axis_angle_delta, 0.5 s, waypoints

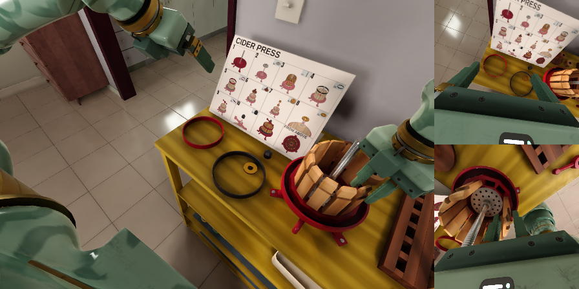R 469 -88 975, -7 5 -100, -63 -78 0, 26. L 456 329 1131, 63 0 -77, -1 -100 0, 110. Base. Camera 147 43 1331, 55 37 -75, 55 -83 0

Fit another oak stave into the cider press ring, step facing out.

right position: 0.0 -0.4 3.4; rotation: 0.99 -0.16 -0.05 0.6
left position: 0.0 0.0 0.0; rotation: -0.74 0.38 -0.55 0.4
base: 0.0 0.0 0.0
